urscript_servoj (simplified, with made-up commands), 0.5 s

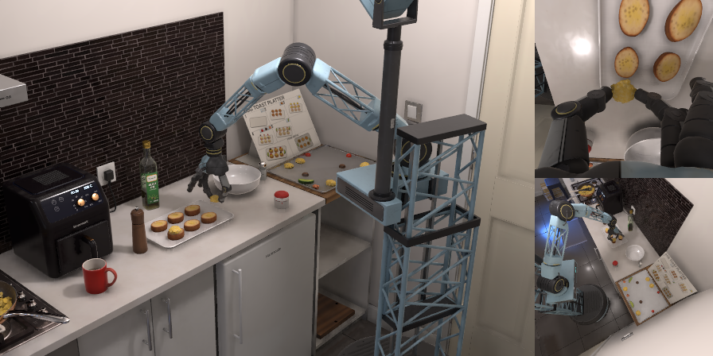R joints -64 50 -24 91 25 44 7, 551 544 107, 1 -1 -100, 92 38 0, 36, tips 0 -31 176, 30 111 167, 0 28 178, -30 110 167. Torso joints 654. Camera -1778 1578 1354, 80 -43 -42, -48 -88 0
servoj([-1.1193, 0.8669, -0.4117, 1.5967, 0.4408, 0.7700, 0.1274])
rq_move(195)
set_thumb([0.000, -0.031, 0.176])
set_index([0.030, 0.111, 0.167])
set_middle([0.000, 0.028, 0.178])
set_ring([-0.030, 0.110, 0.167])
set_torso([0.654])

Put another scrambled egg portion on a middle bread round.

servoj([-1.1998, 0.9906, -0.4070, 1.3947, 0.4605, 0.8423, 0.2620])
rq_move(220)
set_thumb([0.000, -0.028, 0.175])
set_index([0.030, 0.112, 0.167])
set_middle([0.000, 0.022, 0.177])
set_torso([0.655])
